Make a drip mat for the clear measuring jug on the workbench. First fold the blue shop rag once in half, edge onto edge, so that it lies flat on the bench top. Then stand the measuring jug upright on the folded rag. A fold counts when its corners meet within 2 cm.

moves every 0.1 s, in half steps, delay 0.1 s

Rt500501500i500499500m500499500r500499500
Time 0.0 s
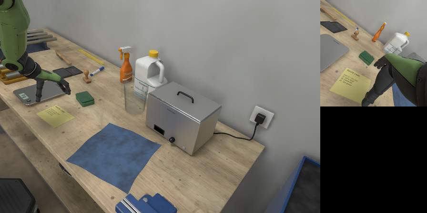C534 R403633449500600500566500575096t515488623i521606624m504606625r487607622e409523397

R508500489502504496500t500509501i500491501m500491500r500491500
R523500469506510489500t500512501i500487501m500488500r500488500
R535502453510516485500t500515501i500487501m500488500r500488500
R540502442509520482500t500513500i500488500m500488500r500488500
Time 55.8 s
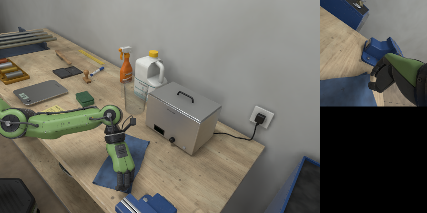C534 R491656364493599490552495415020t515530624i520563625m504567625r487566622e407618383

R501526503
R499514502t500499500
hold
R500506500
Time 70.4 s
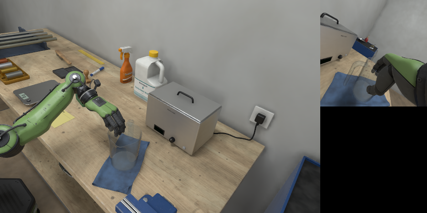C534 R478635405536592483574461445042t515518624i521575626m504575625r488576622e399629373

R499442502499498497500
R497426501497498496500
R493414505498496495500
R483408511501494494500
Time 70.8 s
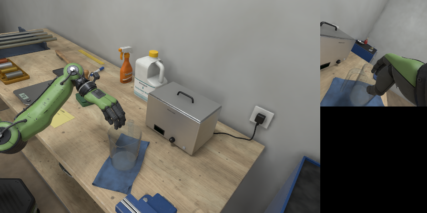C534 R478624405538591483574459446042t515518624i521575626m504575625r488576622e401626374

R475416516503494495500
R474438515502494496500
R482462513501494498500
R493484505
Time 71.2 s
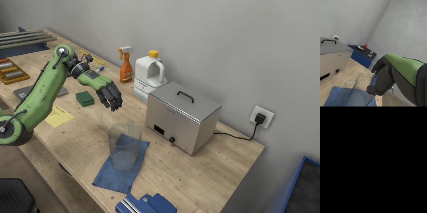C534 R474608408542590486575457449042t515518624i521575626m504575625r488576622e404621378

hold
hold
hold
hold
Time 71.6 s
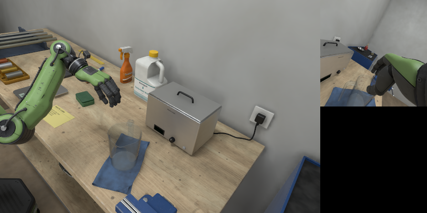C534 R473606409542590487575457450042t515518624i521575626m504575625r488576622e405621378

hold
hold
hold
hold
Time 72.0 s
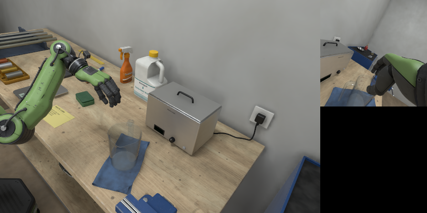C534 R473606409542590487575457450042t515518624i521575626m504575625r488576622e405621378

hold
hold
hold
hold
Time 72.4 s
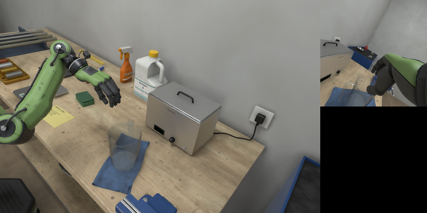C534 R473606409542590487575457450042t515518624i521575626m504575625r488576622e405621378

done
